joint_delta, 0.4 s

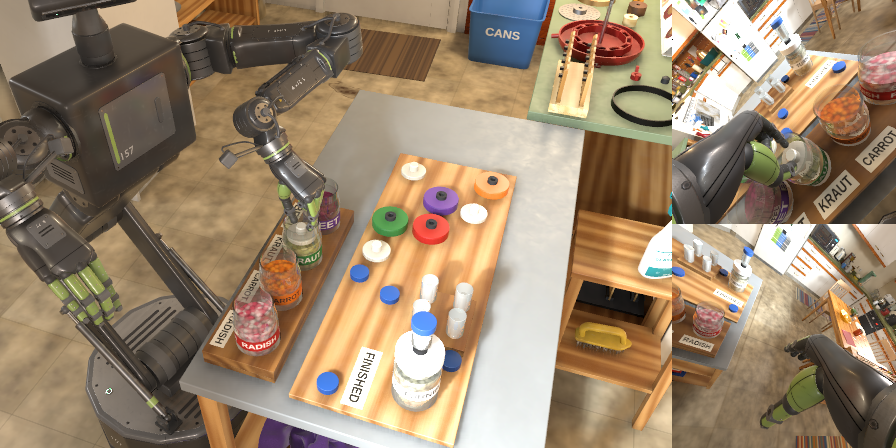R joints 53 83 -12 128 87 -98 39, 359 -352 281, 0 0 -100, 100 0 0, 96, tips 15 -12 123, 21 106 124, 4 106 125, -13 107 122, -28 104 102. L joints 99 35 -98 128 55 -86 96, 430 73 130, 4 0 -100, -100 1 -4, 14, tips 15 -27 124, 16 -65 126, 6 -45 62, -10 -43 56, -22 -42 51. Torso joints 376. Base. Camera 1018 -668 991, -42 61 -68, 83 56 0

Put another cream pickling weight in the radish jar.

R502498499500499498501500 L531523534491553495457499t500498500i500498500m500501509r500504504l501502506 B500500500
